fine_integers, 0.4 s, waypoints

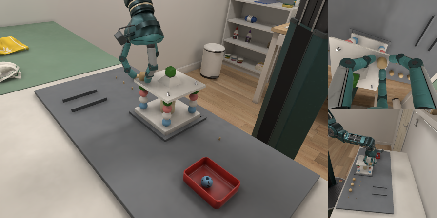R 478 252 153, 1 0 -100, 51 -86 1, 36, tips 0 -27 152, 23 13 152, -23 13 152. Base. Camera 425 835 429, -1 -83 -56, -100 -2 5
47839,25168,15294,30289,8219,203,3586,0,-2663,15224,2250,1299,15187,-2258,1304,15237,0,0,0

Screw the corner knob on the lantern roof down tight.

47866,25218,15316,26795,16525,133,895,0,-1817,15287,1546,897,15263,-1691,949,15198,9,-1,2
